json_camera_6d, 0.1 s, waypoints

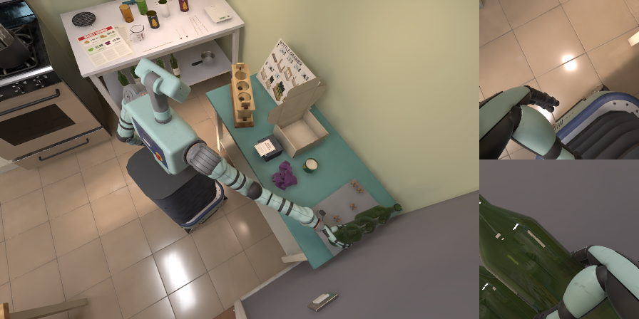R 504 354 1069, 100 -4 6, 6 90 -43, 65, tips 10 1 104, 18 80 106, 3 77 105. L -536 -19 1724, 61 69 38, 46 9 -89, 81, tips 13 10 103, 18 -89 104, 3 -90 105. Base. Camera 2036, 4 -43 -90
{"right": {"position": [0.504, 0.354, 1.069], "rotation": [0.042, -0.432, -0.901, 0.060, 0.901, -0.429], "gripper": 0.065, "thumb": [0.010, 0.001, 0.104], "index": [0.018, 0.080, 0.106], "middle": [0.003, 0.077, 0.105]}, "left": {"position": [-0.536, -0.019, 1.724], "rotation": [0.646, -0.717, 0.262, 0.457, 0.088, -0.885], "gripper": 0.081, "thumb": [0.013, 0.010, 0.103], "index": [0.018, -0.089, 0.104], "middle": [0.003, -0.090, 0.105]}, "base": [0.000, 0.000, 0.000]}

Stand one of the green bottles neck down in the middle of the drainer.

{"right": {"position": [0.504, 0.346, 1.054], "rotation": [0.041, -0.433, -0.901, 0.058, 0.901, -0.430], "gripper": 0.051, "thumb": [0.016, 0.036, 0.101], "index": [0.017, 0.057, 0.106], "middle": [0.003, 0.062, 0.103]}, "left": {"position": [-0.536, -0.019, 1.724], "rotation": [0.646, -0.717, 0.261, 0.456, 0.088, -0.886], "gripper": 0.081, "thumb": [0.013, 0.010, 0.103], "index": [0.018, -0.089, 0.104], "middle": [0.003, -0.089, 0.105]}, "base": [0.000, 0.000, 0.001]}
